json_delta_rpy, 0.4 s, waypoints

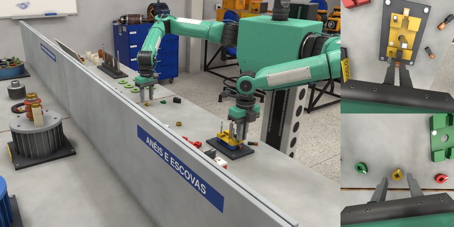R 523 -411 36, 1 0 -100, 100 2 1, 44. L 560 201 74, 1 0 -100, -98 18 -1, 11. Base. Camera 1447 793 622, -61 -68 -40, -74 67 1

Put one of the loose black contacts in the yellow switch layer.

{"right": {"position": {"x": 0.0, "y": 0.6, "z": -19.8}, "rotation": {"roll": 0.0, "pitch": 0.0, "yaw": 0.1}, "grip": 0.04}, "left": {"position": {"x": 0.1, "y": 0.1, "z": -18.6}, "rotation": {"roll": -0.4, "pitch": 0.1, "yaw": -0.5}, "grip": 0.21}, "base": {"forward": 0.1, "left": -0.1, "turn_left": 0.0}}
